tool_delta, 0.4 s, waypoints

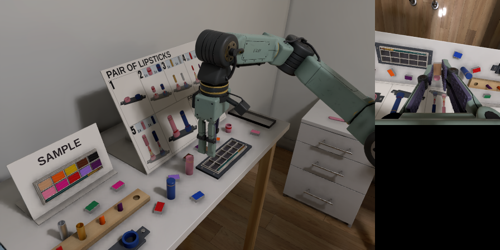R 66 414 605, 0 100 0, -50 0 -87, 19. Base. Camera 529, 1 51 86, 100 -2 0

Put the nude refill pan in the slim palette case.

R490476491500500558497 B500500500
